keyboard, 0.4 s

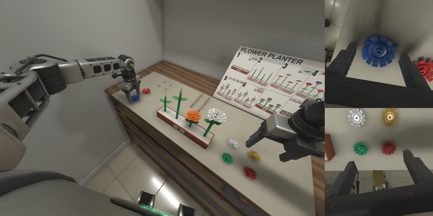R 314 327 127, 0 100 0, 88 0 -47, 79. L -169 436 492, 0 100 0, 44 0 90, 72. Base. Camera 468, 0 74 68, 100 0 0

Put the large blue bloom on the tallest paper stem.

L> d1 f5
